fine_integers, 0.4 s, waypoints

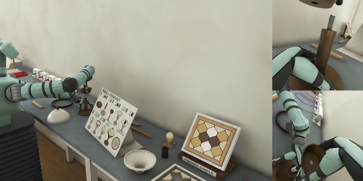R 563 -190 177, 0 0 -100, 42 91 0, 75, tips 13 -4 105, 18 86 105, 3 80 106. L 538 -210 26, -38 -76 -53, -86 50 -9, 81, tips 17 9 102, 18 -89 104, 3 -90 105. Base. Camera -415 -1763 845, 65 68 -35, 72 -69 0
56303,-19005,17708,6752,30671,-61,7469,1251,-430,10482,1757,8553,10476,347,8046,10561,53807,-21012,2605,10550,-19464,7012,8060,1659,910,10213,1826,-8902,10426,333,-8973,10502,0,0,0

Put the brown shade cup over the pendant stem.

54955,-19949,17521,6869,31195,11,5972,1453,4012,10193,1574,5242,10570,487,6393,10370,53723,-21112,2149,10579,-19473,6967,7076,1021,576,10233,1817,-8908,10459,72,-8273,10615,-4,-6,0
